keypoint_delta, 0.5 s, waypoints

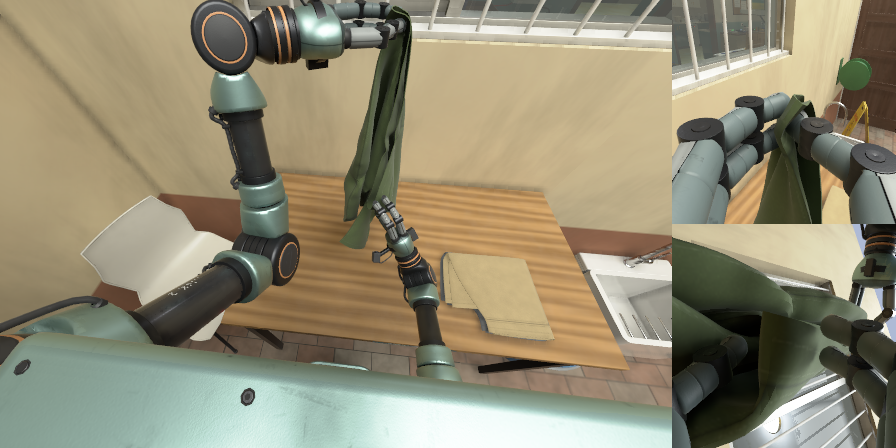R 100 452 367, -51 -67 54, 12 -68 -72, 48, tips 0 -33 145, 12 32 147, -12 32 147. L 82 130 439, 93 4 37, 37 0 -93, 0, tips 0 7 146, 12 -4 147, -12 -3 147. Base. Camera 831, 0 83 56, 100 0 0

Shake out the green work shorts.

R500500501501488486497512512t500510500i500490500m500491500 L500500500499499500499499500t500475485i500520489m500520489 B500500500
